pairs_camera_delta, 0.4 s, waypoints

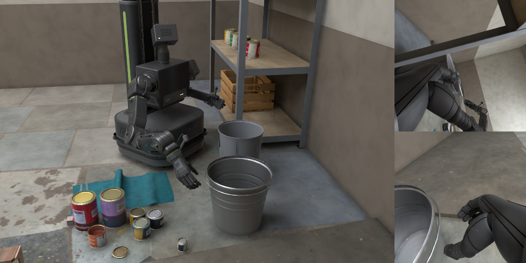R 0 190 1484, 64 57 51, 11 59 -80, 53, tips 12 6 104, 18 72 105, 3 72 105, -10 73 102, -23 75 92. L 109 -190 2188, -44 -8 -89, -80 -42 43, 81, tips 13 10 103, 18 -89 104, 3 -89 105, -11 -90 102, -24 -88 86. Camera 1047, 0 -91 -41

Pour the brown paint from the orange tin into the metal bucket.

R: position x=-16 y=+7 z=-6 rotation rx=-0.5 ry=-0.4 rz=+0.8 grip=+4 thumb thumb_x=+0 thumb_y=-2 thumb_z=+0 index index_x=+0 index_y=+2 index_z=+0 middle middle_x=+0 middle_y=+2 middle_z=+0 ring ring_x=+0 ring_y=+2 ring_z=+0 little little_x=+0 little_y=+1 little_z=+0 | L: position x=+0 y=+0 z=+0 thumb thumb_x=+0 thumb_y=+0 thumb_z=+0 index index_x=+0 index_y=+0 index_z=+0
